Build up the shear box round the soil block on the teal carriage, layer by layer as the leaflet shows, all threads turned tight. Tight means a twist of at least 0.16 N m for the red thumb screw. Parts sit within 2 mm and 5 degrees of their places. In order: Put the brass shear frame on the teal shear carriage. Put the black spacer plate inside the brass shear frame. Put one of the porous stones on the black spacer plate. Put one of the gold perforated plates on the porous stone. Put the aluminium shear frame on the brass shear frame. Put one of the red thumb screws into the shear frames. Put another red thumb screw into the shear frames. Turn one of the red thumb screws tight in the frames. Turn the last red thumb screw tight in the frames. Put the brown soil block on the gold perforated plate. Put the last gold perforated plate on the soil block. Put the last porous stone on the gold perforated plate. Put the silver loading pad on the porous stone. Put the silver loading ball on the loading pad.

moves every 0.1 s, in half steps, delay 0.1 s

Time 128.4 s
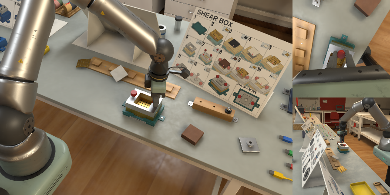C546 R521681419500600500500500400022e445575425

R500498500500490500500
R500498500500454500500
R500500500500416500500
R501500498500400500500
R498500499500396500500
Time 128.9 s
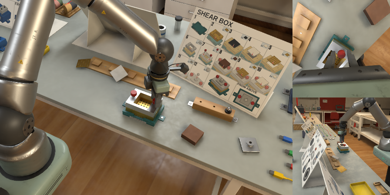C546 R521681419500600500535500406033e447572422

R500500500500394500500
R500498500500394500500
R500498500500396500500
R500500500502396501500
R500500500502396501500
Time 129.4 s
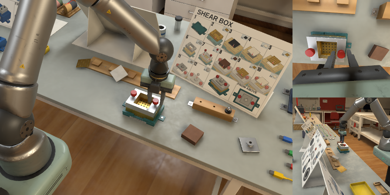C546 R521681419500600500598500481033e451565411

R500500500500394500500
R500500500500394500500
R500500500500396500500
R500498500500396500500
R500500500500396500500
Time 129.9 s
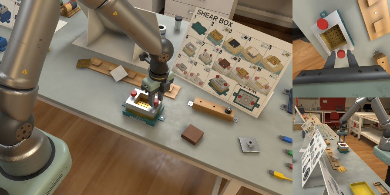C546 R521681419500600500568500574033e456562402

R500500500500396500500
R500500500500396500500
R500500500499394502500
R500500500499394502500
R500500500502396501500
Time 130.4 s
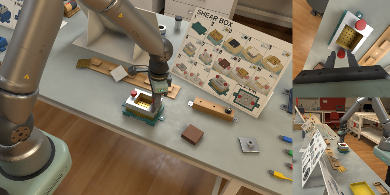C546 R521681419500600499462501593033e462560393

R500500500502396501500
R501500498500396500500
R500500500500396500500
R500500500500396500500
R500500500500396500500
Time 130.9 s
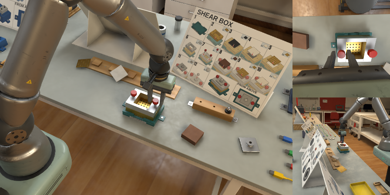C546 R521681419500600500404500527033e465559387

R500500500500394500500
R500500500500394500500
R500500500500396500500
R500500500500396500500
R500500500502396501500
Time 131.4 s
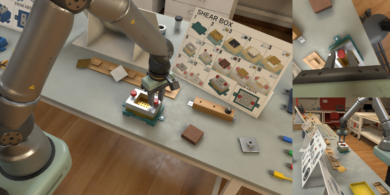C546 R521681419500600500434500425033e470560379

R500500500502394501500
R500500500500394500500
R500500500500396500500e512504481
R500500500500396500500
R498500499500402500500e522508464
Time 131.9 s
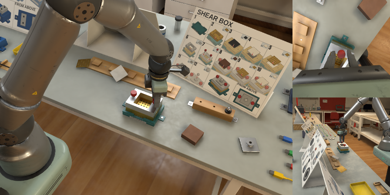C546 R521681419500600500520500402033e473561374

R500500500500440500500
hold
hold
hold
hold
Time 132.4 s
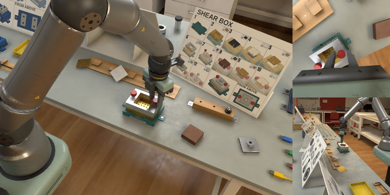C546 R521681419500600500562500422033e476562369

hold
R500502500
hold
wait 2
R501500498500500500467e504502490
R501500498500508500500e507504485
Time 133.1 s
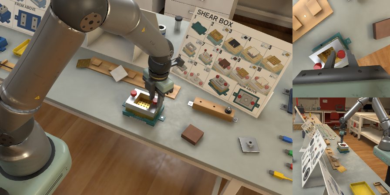C546 R521681419500600500562500422031e477562368

R499500497500544500500e501500498
R498500499500580500500
R498500499500596500500
R498500499500600500500
R498500499500602500500
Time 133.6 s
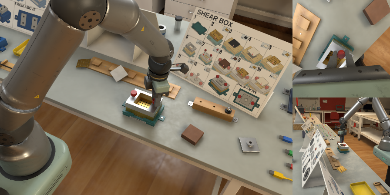C546 R521681419500600500516500401022e475561371

R500500500500602500500
R500500500500602500500
R500500500500602500500
R500500500500600500500
R500500500500600500500
